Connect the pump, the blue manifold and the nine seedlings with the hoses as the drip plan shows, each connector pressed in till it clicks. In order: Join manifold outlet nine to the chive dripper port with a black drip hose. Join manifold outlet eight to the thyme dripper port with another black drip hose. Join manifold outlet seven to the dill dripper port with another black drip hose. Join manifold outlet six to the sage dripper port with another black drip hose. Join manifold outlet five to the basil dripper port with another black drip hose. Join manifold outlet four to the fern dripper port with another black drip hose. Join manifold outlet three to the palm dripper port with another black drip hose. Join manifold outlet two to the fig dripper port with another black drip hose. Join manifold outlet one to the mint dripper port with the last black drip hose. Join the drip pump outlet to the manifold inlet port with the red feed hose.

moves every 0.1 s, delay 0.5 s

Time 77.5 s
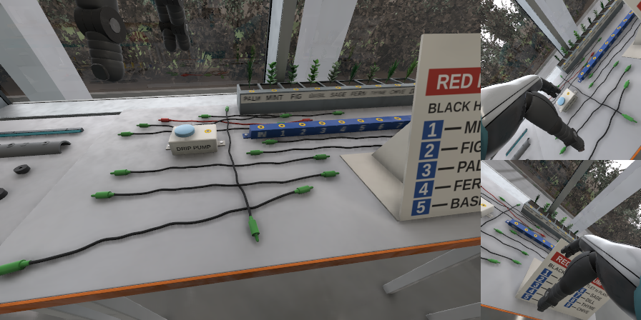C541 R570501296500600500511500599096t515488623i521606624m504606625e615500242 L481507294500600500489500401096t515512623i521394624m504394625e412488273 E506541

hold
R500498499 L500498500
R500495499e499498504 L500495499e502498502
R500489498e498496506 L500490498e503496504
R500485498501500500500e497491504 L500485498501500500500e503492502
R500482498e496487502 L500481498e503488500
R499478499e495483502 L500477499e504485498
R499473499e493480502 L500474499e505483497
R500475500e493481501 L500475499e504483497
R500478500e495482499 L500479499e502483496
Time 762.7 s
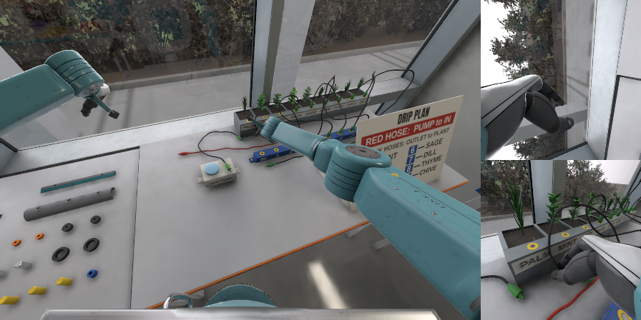C551 R521631398457583536564500577000t515539625i517551625m506543574e556569298 L384578367429571501500500400018t515477624i515430626m507457574e383546280 E500550

Ri501489496m500500497
Rm500500497
Rm500500497
Rm500500497
R500499500m500500497
R501489499500499499500m500500497
R502475498499497498500m500501498
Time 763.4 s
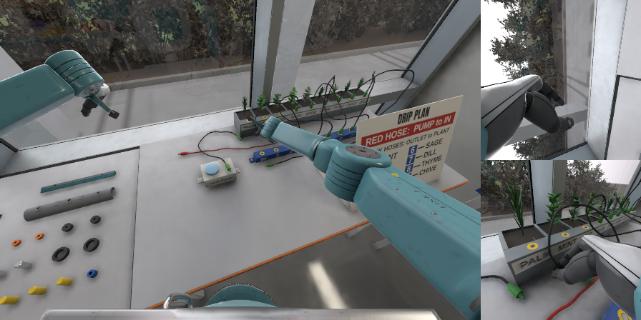C551 R521631398457583536564500577000t515540624i518549625m506544569e556569298 L384578367429571501500500400018t515477624i515430626m507457574e383546280 E500550

R503465497499496497500m500501498
R504461497499496496500e526478506
R503460497499495496500m500501499
R503460497498495496500
R503460497498495497500
R504460497498495497500
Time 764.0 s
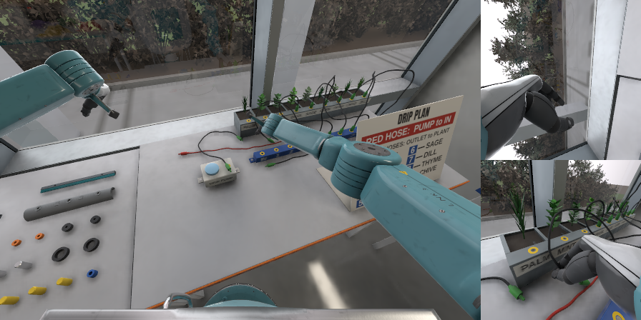C551 R521626397457583535562499578000t515540624i517549625m506544564e561567299 L384578367429571501500500400018t515477624i515430626m507457574e383546280 E500550

R504461497499495496500
R503461497499495496500e509476502
R502461496498496497500e507475502
R503460496498496497500e506477501
R502460496499495496500e505479500
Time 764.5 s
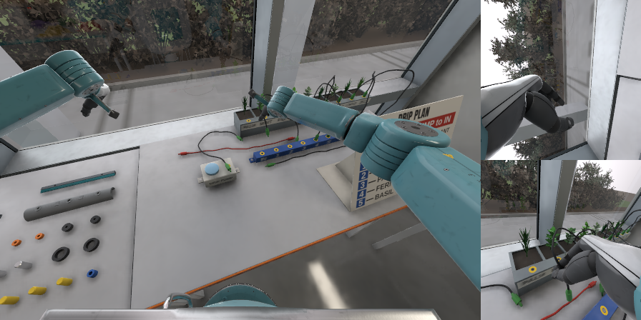C551 R523605395461587530556497583000t515540624i517549625m506545563e572556302 L384578367429571501500500400018t515477624i515430626m507457574e383546280 E500550

R501460495500494494500e503478500
R500461494501493493500e503478499
R499461494502491492500
R499461493502491491500
R499461493502491491500
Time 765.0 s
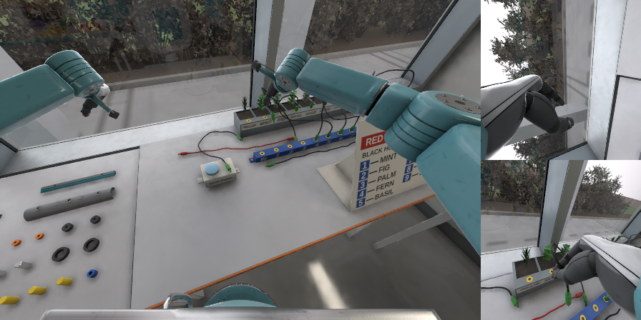C551 R525584393464590524549496587000t515540624i517549625m506545563e577544302 L384578367429571501500500400018t515477624i515430626m507457574e383546280 E500550

R498461492502491491500
R498461492502491491500
R497461492502490491500e497475496
R497461492503490491500
R498461492503491491500
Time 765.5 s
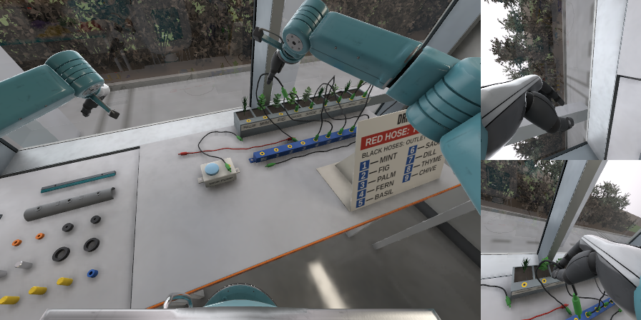C551 R525563390473594522535488593000t515540624i517549625m506545563e578533302 L384578368429571501500500400018t515477624i515430626m507457574e383546280 E500550

R498462492502491491500
R498463493502492491500
R498466493502492492500
R498472494502493493500
R499479495502495495500
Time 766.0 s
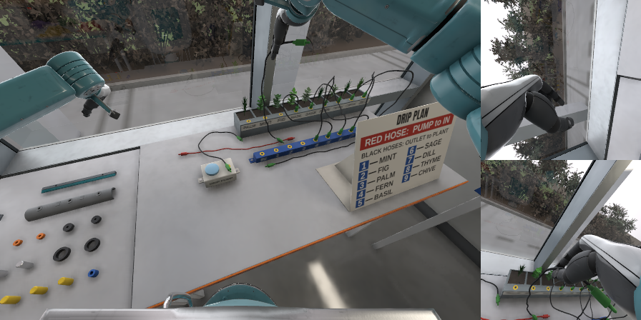C551 R525543386485596523515480597000t515540624i517549625m506545563e578522300 L384578368429571501500500400018t515477624i515430626m507457574e383547280 E500550

R499488498501498497500
R500495499500499499500
hold
hold
hold
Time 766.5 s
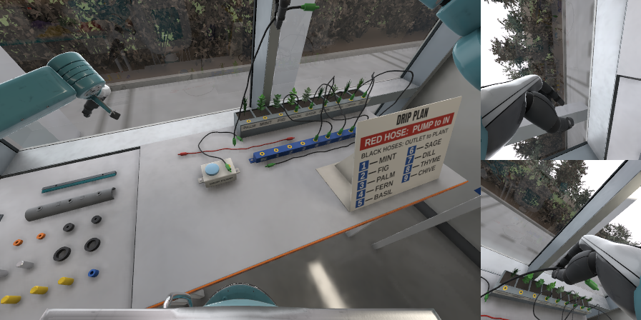C551 R524525382497597525497475597000t515540624i517549625m506545563e574513298 L384578368429571501500500400018t515477624i515430626m507457574e383547280 E500550

hold
hold
hold
hold
hold
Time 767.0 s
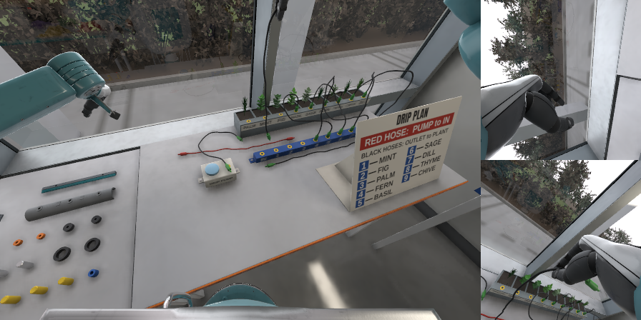C551 R524522382499597526494474596000t514540624i517549625m506545563e573511298 L384578368429571501500500400018t515477624i515430626m507457574e383547280 E500550

hold
hold
hold
hold
hold
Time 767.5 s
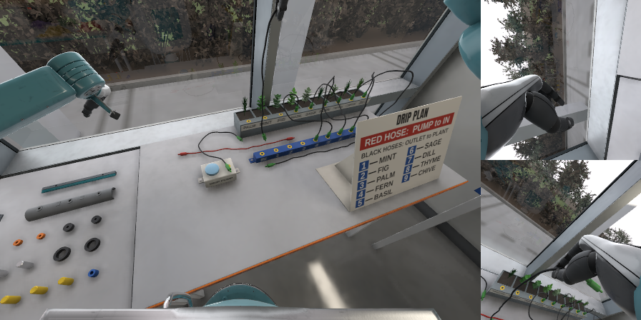C551 R524522382499597526494474596000t514540624i517549625m506545563e573511298 L384578368429571501500500400018t515477624i515430626m507457574e383547280 E500550

hold
hold
hold
hold
hold
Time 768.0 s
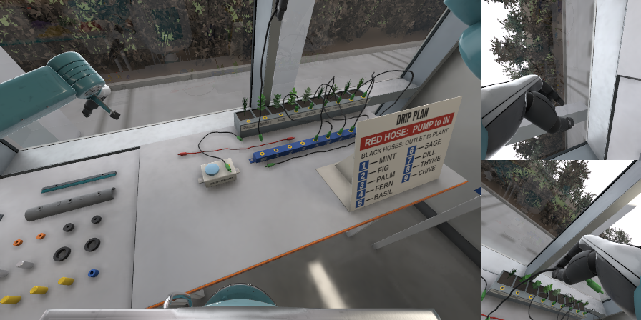C551 R524522382499597526494474596000t514540624i517549625m506545563e573511298 L384578368429571501500500400018t515477624i515430626m507457574e383547280 E500550

hold
hold
hold
hold
hold
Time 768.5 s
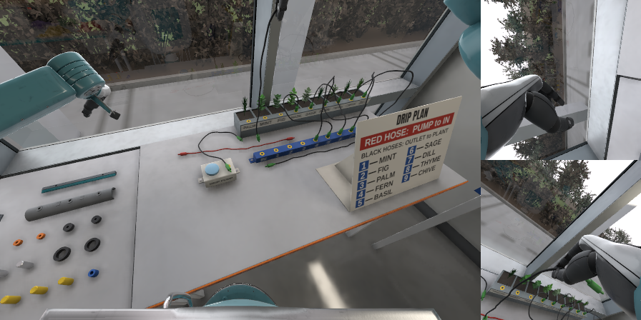C551 R524522382499597526494474596000t514540624i517549625m506545563e573511298 L384578368429571501500500400018t515477624i515430626m507457574e383547280 E500550

hold
hold
hold
hold
hold
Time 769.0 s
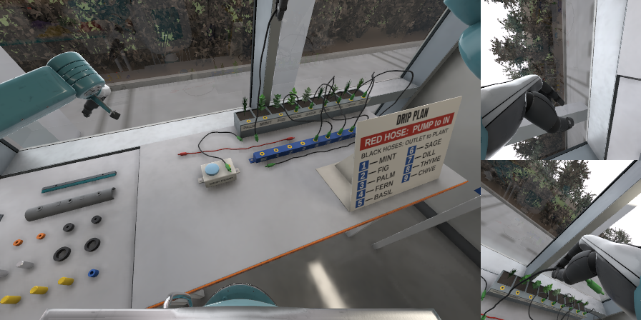C551 R524522382499597526494474596000t514540624i517549625m506545563e573511298 L384578368429571501500500400018t515477624i515430626m507457574e383547280 E500550

hold
hold
hold
hold
hold
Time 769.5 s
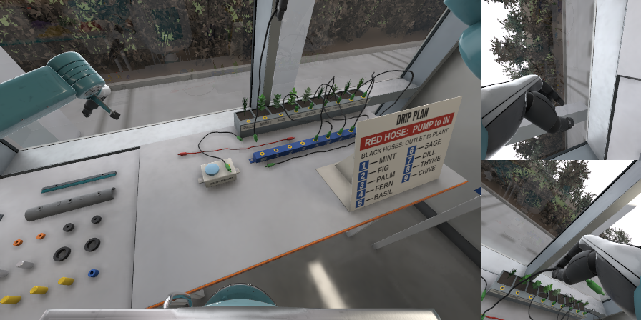C551 R524522382499597526494474596000t514540624i517549625m506545563e573511298 L384578368429571501500500400018t515477624i515430626m507457574e383547280 E500550

hold
R502499486500498500500
R504499470500496500500e529499492
R506499460500494500500e536498488
R506499457500493500500
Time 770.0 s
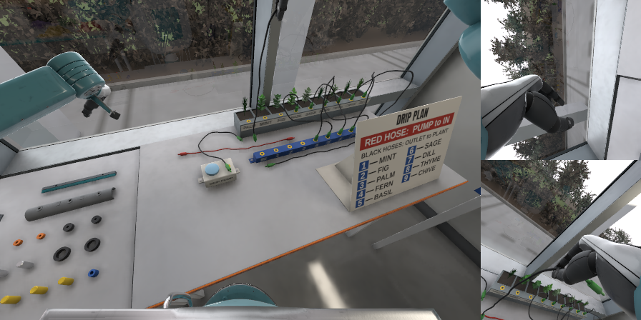C551 R524522382499597526494474596000t514540624i517549625m506545563e573511298 L384578368429571501500500400018t515477624i515430626m507457574e383547280 E500550

R506498456500493500500
R506499455499493500500
R506499455499494500500
R505499455499494500500
R502500455499493500500e520498486
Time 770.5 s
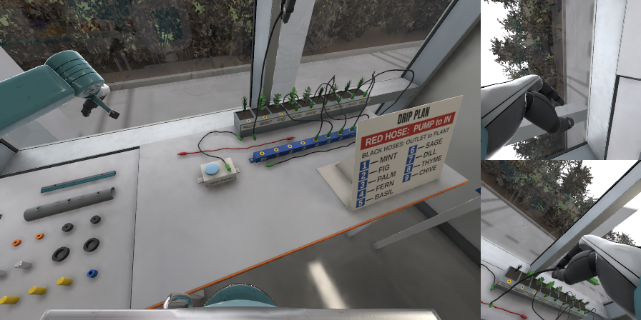C551 R525521369497596526488473596000t514540624i517549625m506545563e583510295 L384578367429571501500500400018t515477624i515430626m507457574e383546280 E500550

R498500456498492500500e515497488
R488501459499493499500e506495493
R478502464499494500500e496491498
R468503471499495500500e485491506 L500500500
R463503477499496500500e476489510
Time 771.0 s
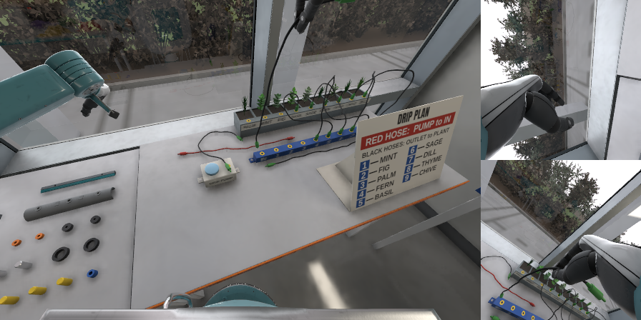C551 R528520345493596526477473593000t514540624i517549625m506545563e598511288 L384578368429571501500500400018t515477624i515430626m507457574e383546280 E500550

R460504482499497500500
R458504484499497500500
R458504484500496500500
R459504484500496500500
R459504485500497500500
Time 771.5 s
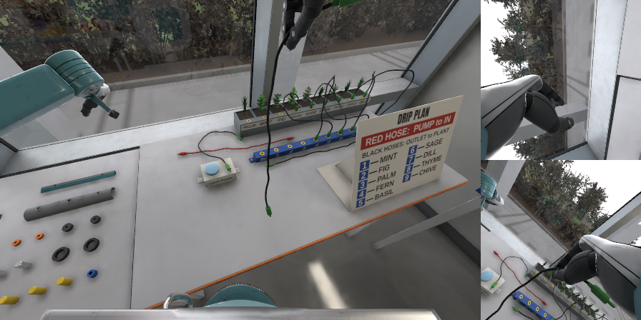C551 R517521327491596525467474591000t514540624i517549625m506545563e600508285 L384577367429571501500500400018t515477624i515430626m507457574e383546280 E500550

R459504485500497500500e464489504
R459504485500497501500
R459503484500496501500
R459505484500496500500
R459506485500497500500
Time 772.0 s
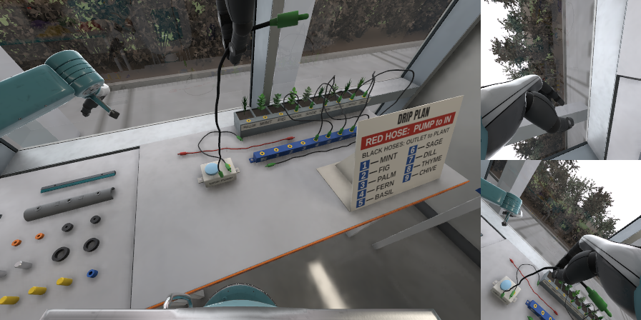C551 R495523318490597524461474589000t514540624i517549625m506545563e583503291 L384577367429571501500500400018t515477624i515430626m507457574e383546280 E500550

R459508485500497500500
R460511485500496501500e466493492
R461515486500496501500e470487486
R464517487500496500500e472485483
R468516489499497500500e474486482
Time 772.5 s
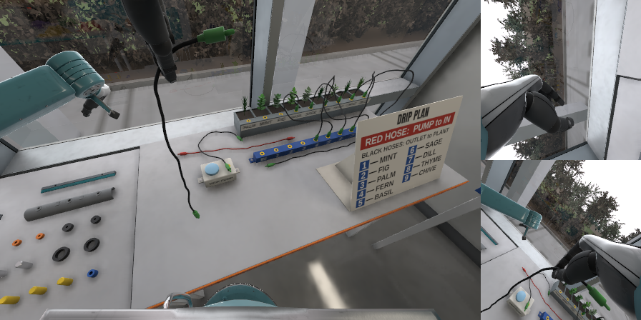C551 R473526310489597523456475586000t514540624i517549625m506545563e563499293 L384578368429571501500500400018t515477624i515430626m507457574e383546280 E500550

R473514491499497500500e478487482
R479511494e483490485
R486510496500498501500e488496491
R499514500499500500500
R512520504
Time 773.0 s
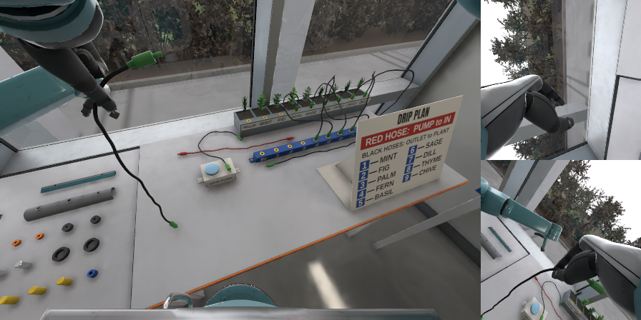C551 R453533303488597521451475583000t514540624i517549625m506545563e545494288 L384578367429571500500500400018t515477624i515430626m507457574e383546280 E500550

R521527507498502499500e514511516
R525533509497503499500
R527535510497503498500e517519520
R527535510497503498500e518525522
R527535510497503498500e519532524
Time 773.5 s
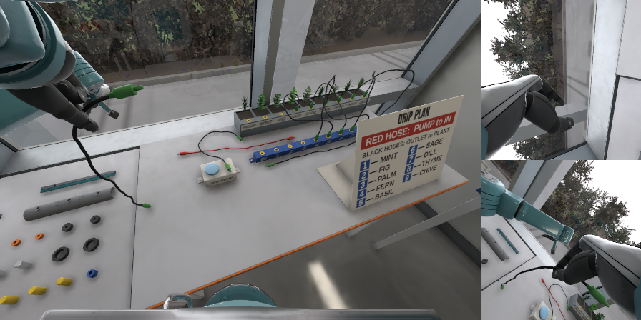C551 R446540301488597520449477583000t514540624i517549625m506545563e537490282 L384577367429571501500500400018t515477624i515430626m507457574e383546280 E500550

R528535510498503498500e521537524
R528534509498503499500e523535520
R528533510498503499500e522528514
R529533510498503498500e523522510
R529533510498502498500e523518507
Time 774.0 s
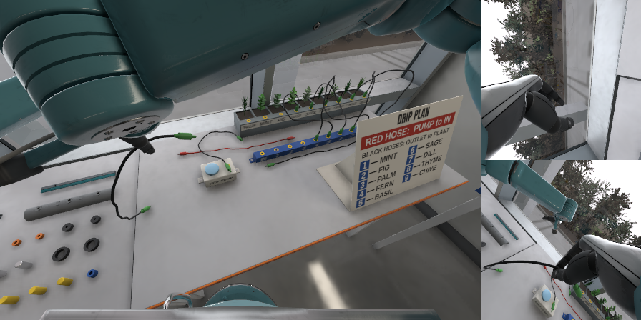C551 R460558305491598516453482586000t514540624i517549625m506545563e546499292 L384578367429571501499500400018t515477624i515430626m507457574e383546280 E500550

R529534510497502499500e525517505
R530533511497503499500e523517503
R530532510498503498500e524519503
R527530509498502498500e521515501
R517520506
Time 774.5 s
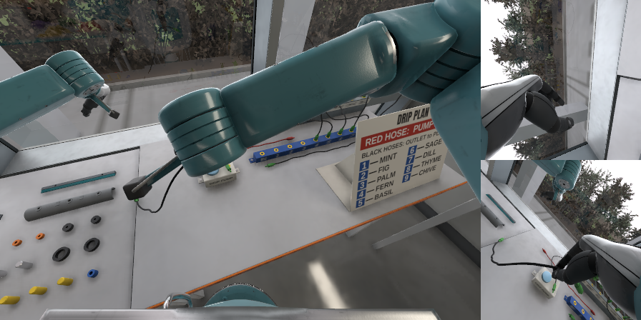C551 R475576310494599512456486589000t514540624i517549625m506545563e557516301 L384578368429571501499500400018t515477624i515430626m507457574e383546280 E500550

R506506503500501500500
hold
hold
hold
hold
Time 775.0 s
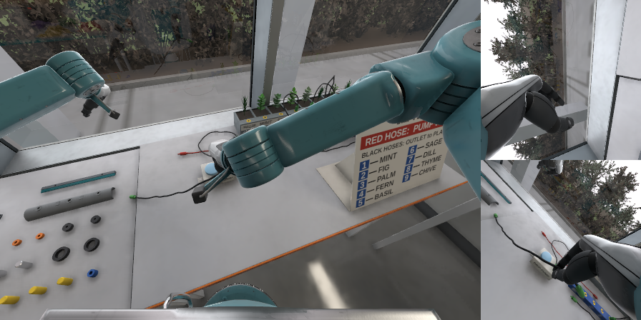C551 R490593315497600508460491591000t514540624i517549625m506545563e570525303 L384578367429571501499500400018t515477624i515430626m507457574e383547280 E500550

hold
R513513505499501500500
R526525509498502499500
R533530511498502499500
R533529511498502499500
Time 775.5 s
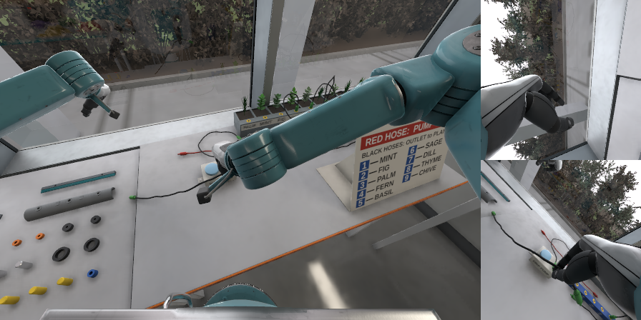C551 R490593315497600508460491591000t514540624i517549625m506545563e571526302 L384578368429571501500500400018t515477624i515430626m507457574e383546280 E500550

R534528511498502499500e529512493
R535526512498502500500e528509491
R536525513498502500500
R536525513498502499500
R536525512498502499500
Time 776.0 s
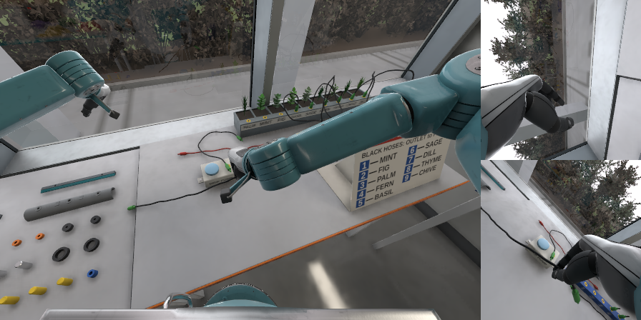C551 R501603319498600506463493593000t514540624i517549625m506545563e579531302 L384578368429571501499500400018t515477624i515430626m507457574e383546280 E500550

R536525512498502499500
R536524512499502499500e521508487
R535524512499502499500e518506488
R532522511e517507488
R528520510
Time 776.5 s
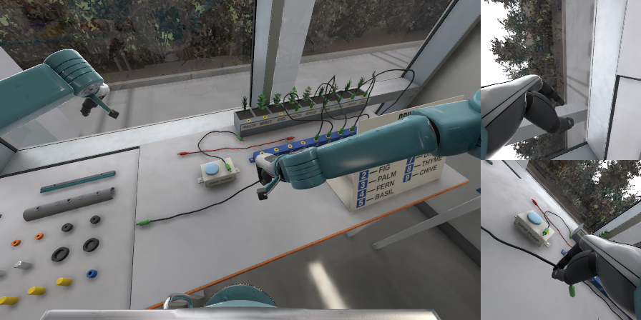C551 R520616325499600503466497594000t514540624i517549625m506545563e594537296 L384577367429571501499500400018t515477624i515430626m507457574e383546280 E500550

R523515508e513510489
R517511506e511511490
R509506503e508508493
hold
hold
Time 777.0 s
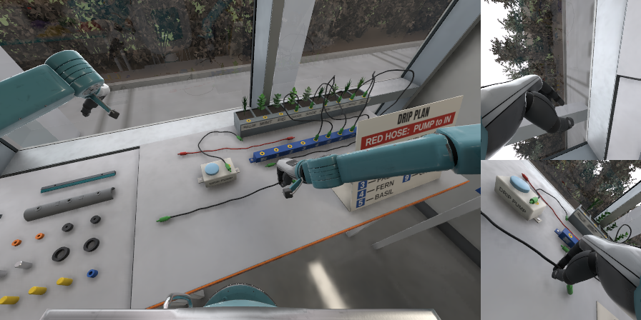C551 R538629331500600500468500595000t514540624i517549625m506545563e605542290 L384578367429571501500500400018t515477624i515430626m507457574e383546280 E500550

hold
hold
R500500500
hold
hold
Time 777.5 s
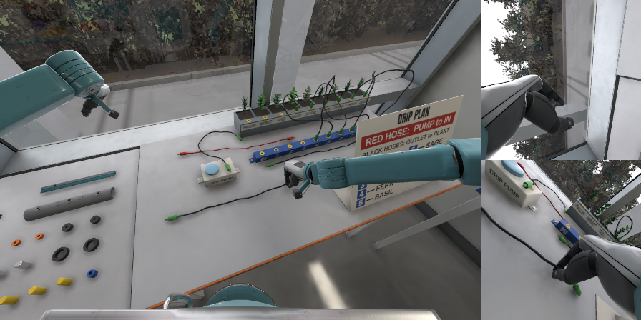C551 R544633333500600500468500595000t514540624i517549625m506545563e609546286 L384578367429571501500500400018t515477624i515430626m507457574e383546280 E500550

hold
hold
hold
hold
hold
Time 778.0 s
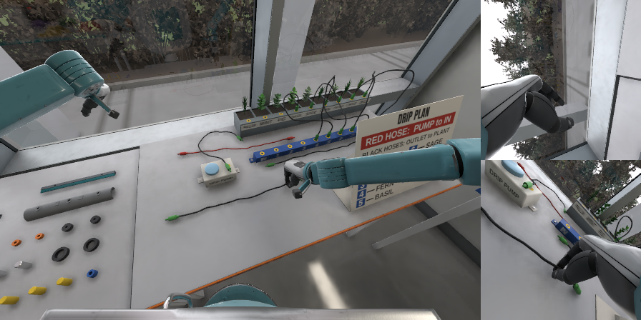C551 R544633333500600500469500595000t514540624i517549625m506545563e609546286 L384578367429571501500500400018t515477624i515430626m507457574e383546280 E500550

hold
hold
hold
hold
hold
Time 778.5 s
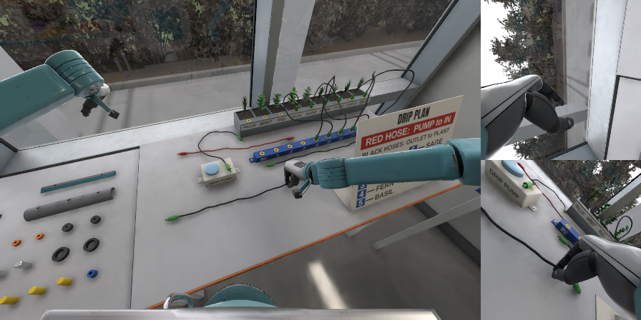C551 R544633333500600500469500595000t514540624i517549625m506545563e609546286 L384578367429571501500500400018t515477624i515430626m507457574e383546280 E500550

hold
hold
hold
hold
hold
